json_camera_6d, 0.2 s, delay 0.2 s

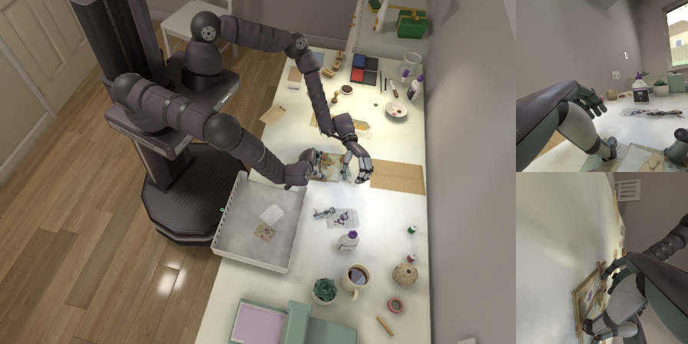R 252 -20 1355, 69 22 69, -26 -81 53, 54, tips 15 -7 140, 15 90 141, 7 35 80, -9 32 70, -22 31 62. L 368 27 1303, -15 99 7, -52 -14 84, 51, tips 15 -9 136, 21 -75 141, 4 -75 141, -12 -75 136, -28 -77 121. Camera 1131, 0 -55 -83
{"right": {"position": [0.252, -0.020, 1.355], "rotation": [-0.673, 0.543, 0.503, -0.260, -0.810, 0.526], "gripper": 0.054, "thumb": [0.015, -0.007, 0.140], "index": [0.015, 0.090, 0.141], "middle": [0.007, 0.035, 0.080], "ring": [-0.009, 0.032, 0.070], "little": [-0.022, 0.031, 0.062]}, "left": {"position": [0.368, 0.027, 1.303], "rotation": [-0.840, -0.090, -0.535, -0.522, -0.138, 0.842], "gripper": 0.051, "thumb": [0.015, -0.009, 0.136], "index": [0.021, -0.075, 0.141], "middle": [0.004, -0.075, 0.141], "ring": [-0.012, -0.075, 0.136], "little": [-0.028, -0.077, 0.121]}}

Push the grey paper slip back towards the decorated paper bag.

{"right": {"position": [0.252, -0.018, 1.357], "rotation": [-0.674, 0.546, 0.498, -0.259, -0.806, 0.532], "gripper": 0.053, "thumb": [0.016, -0.006, 0.140], "index": [0.016, 0.089, 0.141], "middle": [0.007, 0.035, 0.080], "ring": [-0.009, 0.032, 0.070], "little": [-0.022, 0.031, 0.062]}, "left": {"position": [0.349, 0.031, 1.304], "rotation": [-0.849, -0.117, -0.516, -0.497, -0.154, 0.854], "gripper": 0.060, "thumb": [0.013, 0.001, 0.136], "index": [0.021, -0.075, 0.141], "middle": [0.004, -0.075, 0.141], "ring": [-0.012, -0.075, 0.136], "little": [-0.028, -0.077, 0.121]}}
